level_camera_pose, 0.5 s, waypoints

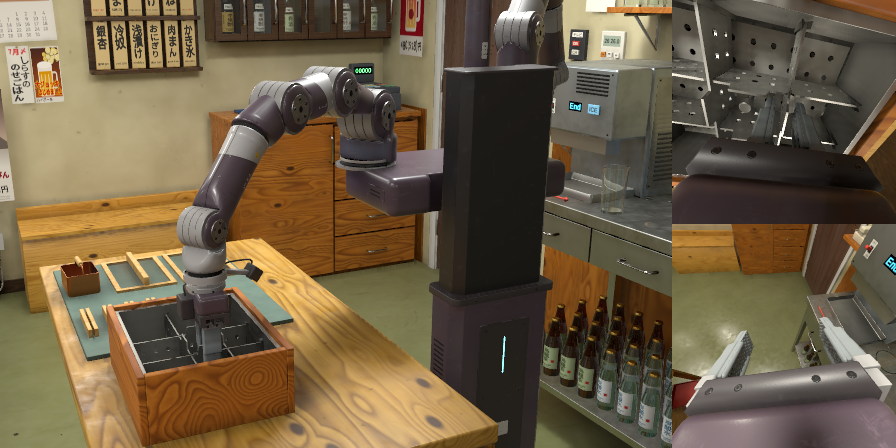R 514 284 2162, -15 50 86, 92 -24 30, 94. L -212 565 1169, 0 100 0, 41 0 -91, 26. Base. Camera 1464, 0 28 96, 100 0 0
R628571790485550586592476530094 L447641542500600500541500409026 B500500500

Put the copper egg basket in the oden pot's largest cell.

L447634542
